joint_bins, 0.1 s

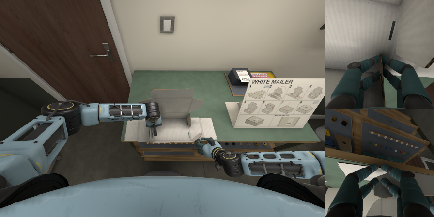R joints 47 71 -117 129 -21 -50 4, 306 -214 884, 57 18 -80, -32 95 -2, 5, tips 19 -11 131, 19 11 131, -19 11 131, -19 -10 131. L joints 59 22 -100 90 47 -70 -1, 430 52 870, 20 3 -98, -15 99 0, 0, tips 19 9 129, 19 -4 129, -19 0 125, -19 13 132. Torso joints 853. Base. Head 0 58. Camera 118 -2 1539, 53 0 -85, 0 -100 0

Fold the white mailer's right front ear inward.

137 126 125 126 138 131 98 13 128 128 128 128 128 128 128 128 128 128 128 128 128 128 128 128 128 128 128 0 128 128 128 128 128 128 128 128 128 128 128 128 128 128 128 128 128 128
